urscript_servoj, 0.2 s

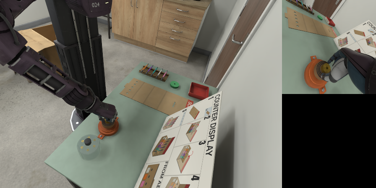R joints 79 60 -134 97 -29 2 99, 409 -243 64, 0 1 -100, 64 77 1, 22, tips 13 15 104, 12 63 106, 6 37 62, -8 34 54, -18 34 48. Torso joints 757. Base. Camera 712 -485 598, -39 60 -70, 78 62 10
servoj([1.3721, 1.0504, -2.3472, 1.6864, -0.5051, 0.0270, 1.7231])
rq_move(186)
set_thumb([0.013, 0.015, 0.104])
set_index([0.012, 0.063, 0.106])
set_middle([0.006, 0.037, 0.062])
set_ring([-0.008, 0.034, 0.054])
set_little([-0.018, 0.034, 0.048])
set_torso([0.757])
set_base([0.000, 0.000, 0.0000])

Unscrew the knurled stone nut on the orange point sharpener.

servoj([1.3373, 1.0597, -2.3469, 1.8710, -0.1521, -0.4827, 1.7600])
rq_move(187)
set_middle([0.006, 0.036, 0.062])
set_ring([-0.008, 0.034, 0.055])
set_little([-0.018, 0.033, 0.048])
set_base([0.000, 0.000, -0.0002])
